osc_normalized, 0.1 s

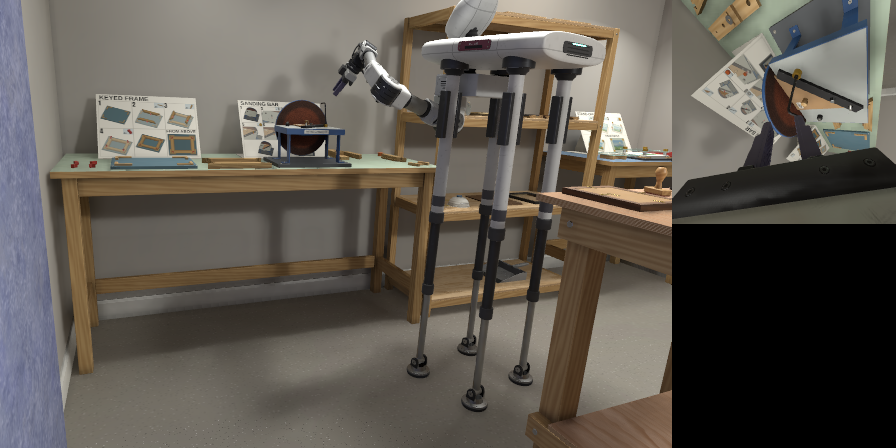R 680 250 1146, 61 23 -76, -74 51 -45, 30. Base. Camera -1113 1621 1111, 76 -60 -25, -61 -79 5

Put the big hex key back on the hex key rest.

[-0.015, -0.005, -0.053, 0.172, -0.092, -0.103, 0.45, 0.000, 0.000, 0.000]
